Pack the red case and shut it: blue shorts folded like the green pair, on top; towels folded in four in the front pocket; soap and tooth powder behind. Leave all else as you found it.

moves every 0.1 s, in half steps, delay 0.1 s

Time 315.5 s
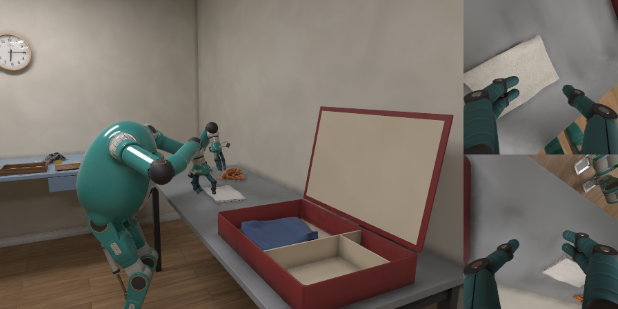C511 R471623643520596518416507554069t500456645i512543647m488543647e435582562 L485615725525594476478481404070t500544646i512457647m488457647e434606786

L539500492509518468500e498490512
L544496491514522464500e497492510
L548494488516526461500e497492510
L553488489519530455500e495490513
L553486489524534449500e492494514
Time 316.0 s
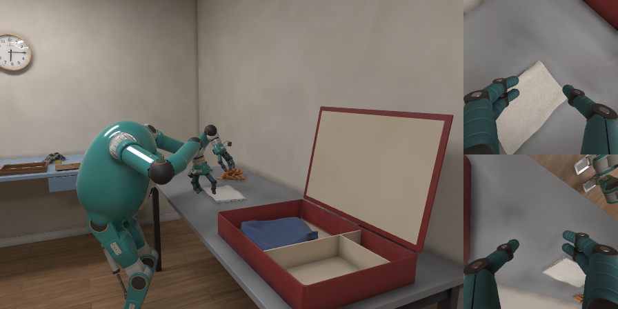C511 R471623643520596518416508554069t500456645i512543647m488543647e435582562 L498614722549584477455502410070t500544646i512457647m488457647e434603789

L550478485529538445500e492492514
L548472481536542442500e491490516
L543468476543546437500e491490516
L534464469548550433500e490490517
L520462461553552431500e489490519
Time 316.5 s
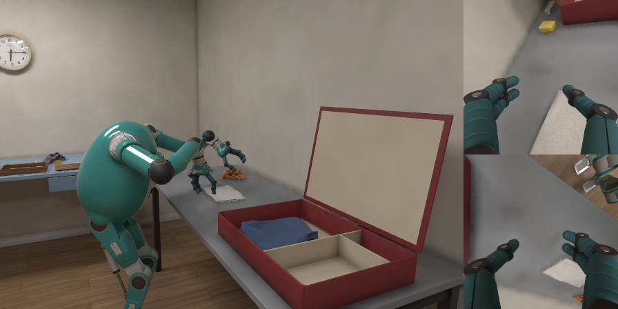C511 R471623643520596518416507554069t500456645i512543647m488543647e435582562 L511607716578557475441556442070t500544646i512457647m488457647e432600793

L508460454560554428500
L493460443567558423500
L477468436571558421500
L461474432573558417500
L448484429576560415500
